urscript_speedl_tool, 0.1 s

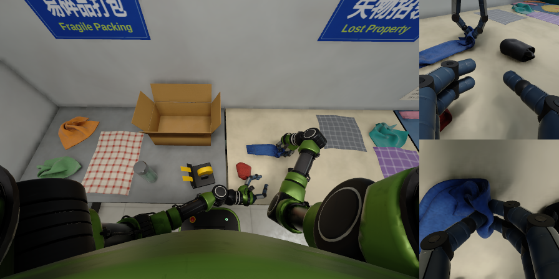R 409 860 373, 5 100 -5, 71 -8 -70, 0, tips 0 -11 147, 12 7 147, -12 6 149. L 255 822 196, 78 24 58, 59 0 -80, 32, tips 0 25 146, 12 -24 147, -12 -24 147. Base. Head 0 62. Camera 1712, 0 88 47, 100 0 0

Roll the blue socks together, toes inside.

speedl(in_tool([0.001, -0.018, -0.028, -0.43, 0.02, -0.29]), a=5) # right
rq_move(255) # right
set_thumb([0.000, 0.000, 0.000]) # right
set_index([0.000, 0.000, 0.000]) # right
set_middle([0.000, 0.000, 0.000]) # right
speedl(in_tool([0.000, 0.000, 0.000, 0.00, 0.00, 0.00]), a=5) # left
rq_move(189) # left
set_thumb([0.000, 0.000, 0.000]) # left
set_index([0.000, 0.000, 0.000]) # left
set_middle([0.000, 0.000, 0.000]) # left
set_base([0.000, 0.000, 0.00])
set_head([0.00, 0.00])
